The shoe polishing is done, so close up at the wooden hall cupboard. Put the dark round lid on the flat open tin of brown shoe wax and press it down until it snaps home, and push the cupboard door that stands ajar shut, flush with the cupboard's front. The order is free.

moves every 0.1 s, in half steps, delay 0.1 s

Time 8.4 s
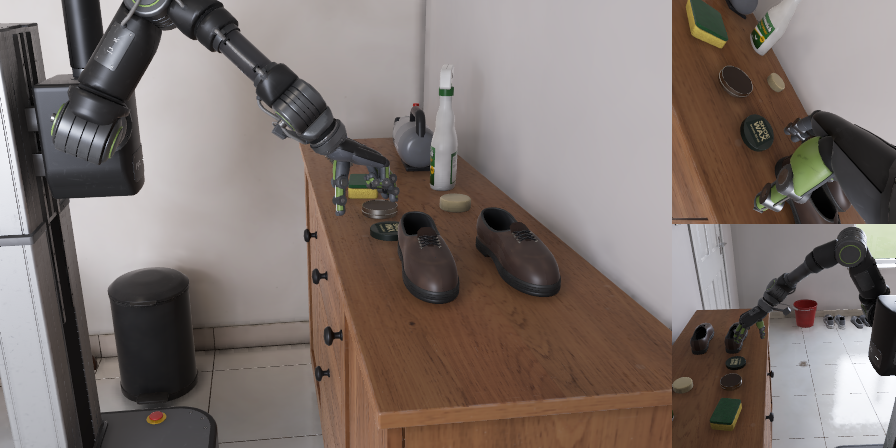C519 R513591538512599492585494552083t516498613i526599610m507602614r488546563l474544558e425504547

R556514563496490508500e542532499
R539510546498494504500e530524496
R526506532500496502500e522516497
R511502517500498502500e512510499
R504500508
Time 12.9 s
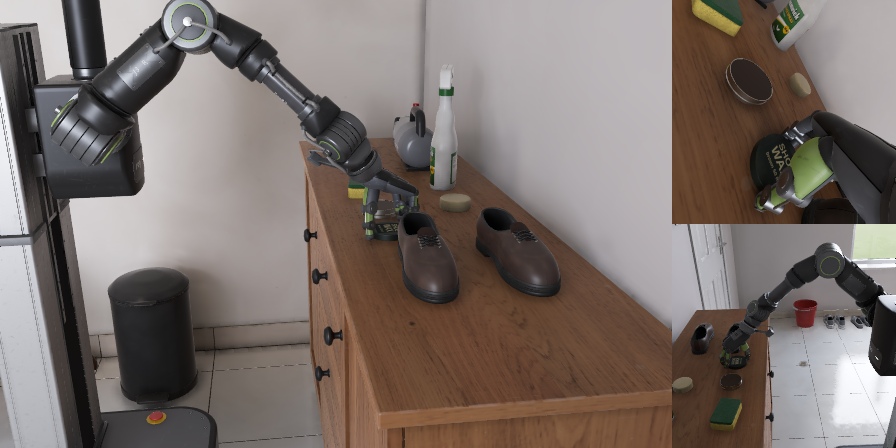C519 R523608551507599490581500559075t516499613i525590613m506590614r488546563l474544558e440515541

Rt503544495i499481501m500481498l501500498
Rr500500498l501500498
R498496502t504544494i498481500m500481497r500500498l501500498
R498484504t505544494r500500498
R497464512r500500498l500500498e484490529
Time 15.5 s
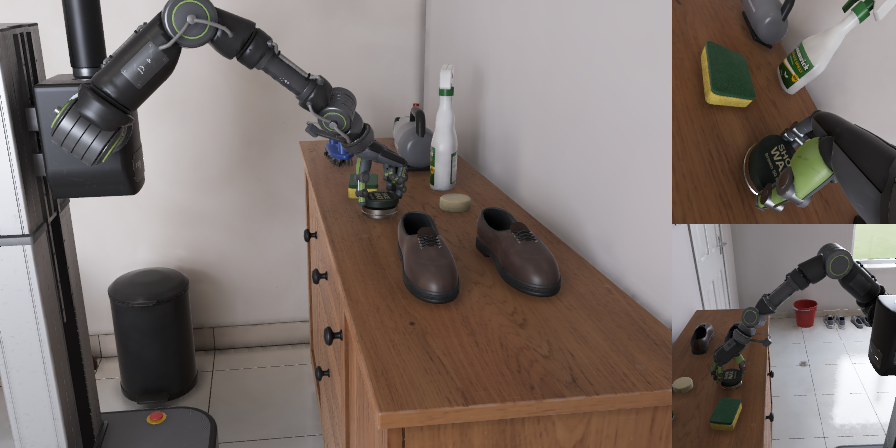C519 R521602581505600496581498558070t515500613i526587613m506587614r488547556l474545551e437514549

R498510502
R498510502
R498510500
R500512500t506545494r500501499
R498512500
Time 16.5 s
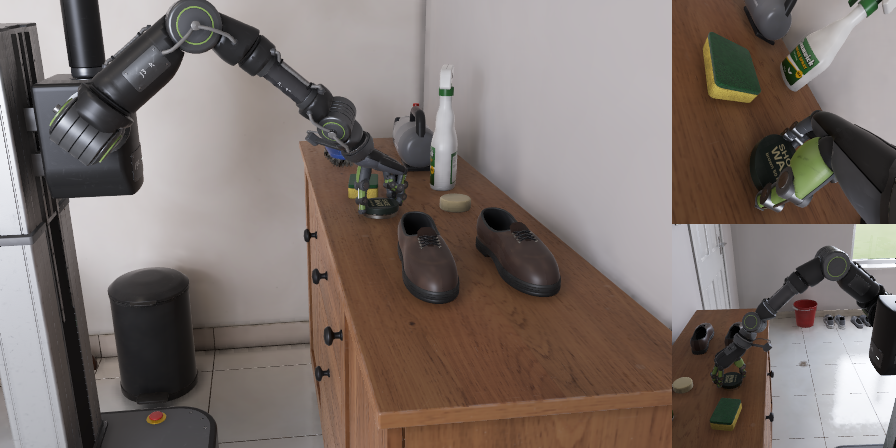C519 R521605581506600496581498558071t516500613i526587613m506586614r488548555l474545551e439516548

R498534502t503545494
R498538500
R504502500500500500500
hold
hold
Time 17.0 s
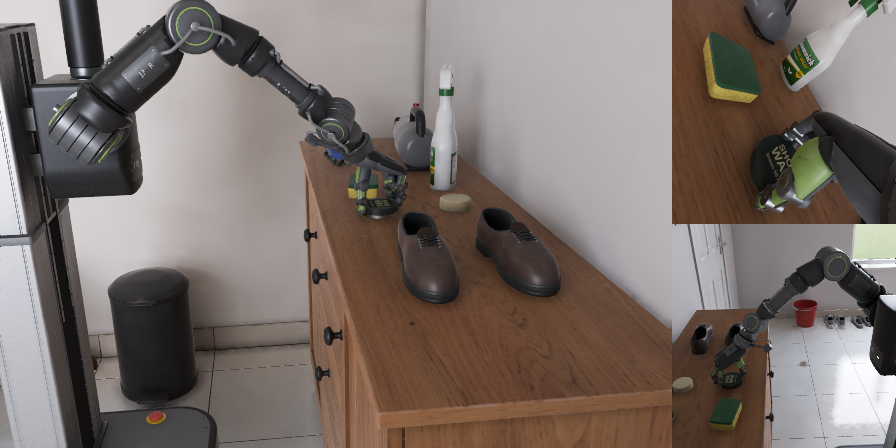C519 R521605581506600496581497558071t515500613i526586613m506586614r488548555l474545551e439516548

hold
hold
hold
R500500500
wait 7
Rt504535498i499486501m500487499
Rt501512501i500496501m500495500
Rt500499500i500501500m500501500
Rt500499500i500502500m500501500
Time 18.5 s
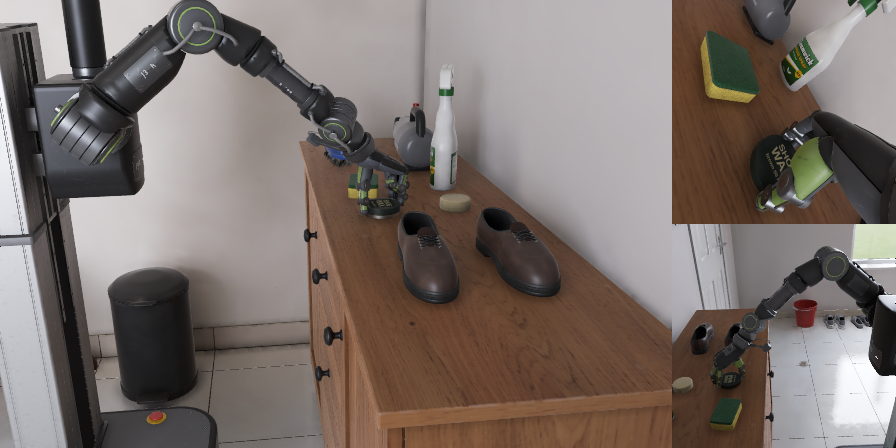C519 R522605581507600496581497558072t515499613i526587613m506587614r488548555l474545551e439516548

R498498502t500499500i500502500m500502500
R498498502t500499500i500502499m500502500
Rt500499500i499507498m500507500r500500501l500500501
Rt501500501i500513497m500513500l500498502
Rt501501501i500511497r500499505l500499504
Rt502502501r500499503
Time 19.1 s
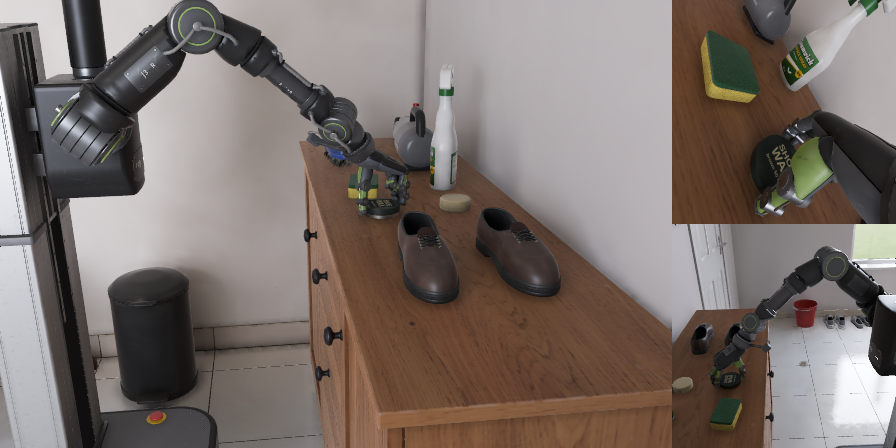C519 R522606581506600496581497558083t514496612i526594611m506595614r488548556l474545552e439516548

R498498500r500499506l500500502
R494492498l500500501
R490482495r500500504l500500503
R490460497r500500502
R490438497
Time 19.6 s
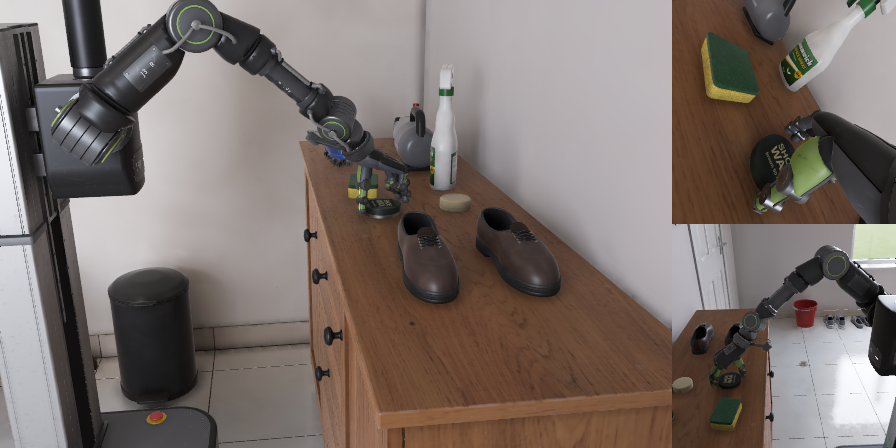C519 R521604581507600496581497558083t516497613i526601609m506602614r488546562l474544555e438515547

R483416491
R467410480
R448420465
R436436456
R436456456
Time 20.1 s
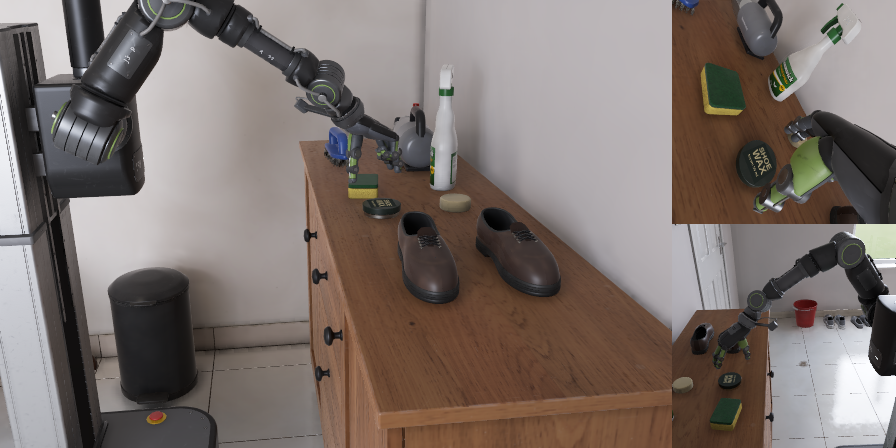C519 R515586577507600496581497558083t516497613i526601609m506602614r488546563l474544558e427505547

R444470463
R460482474
R473488484
R486494493e488496505
hold
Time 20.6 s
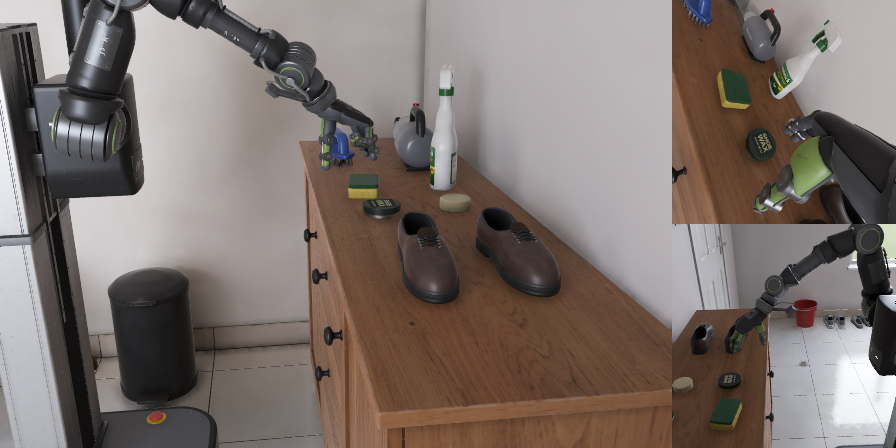C519 R503579568507600496581497558083t516497613i526601609m506602614r488546563l474544558e414498540

hold
hold
hold
hold
hold
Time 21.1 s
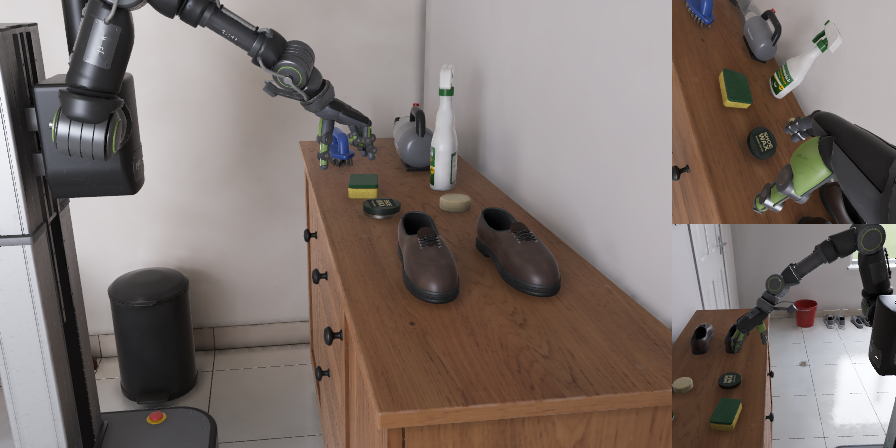C519 R503579568506600496581497558083t516497613i526601609m506602614r488546563l474544558e414498541

hold
hold
hold
hold
hold
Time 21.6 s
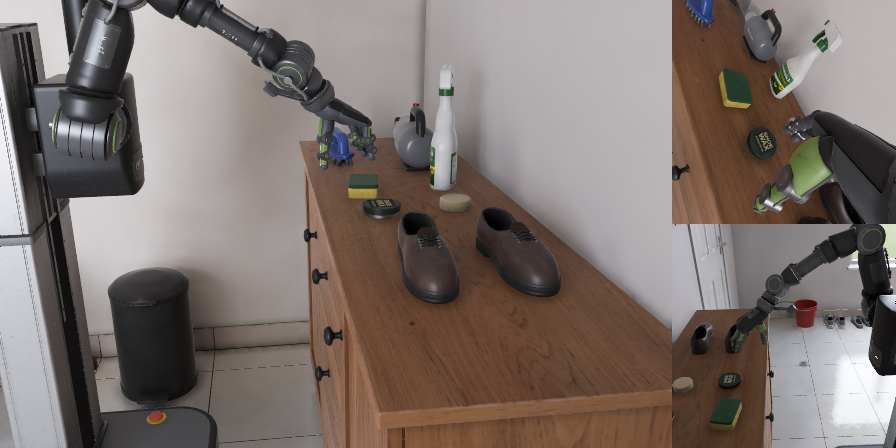C519 R503579568506600496581497558083t516497613i526601609m506602614r488546563l474544558e414498541

done
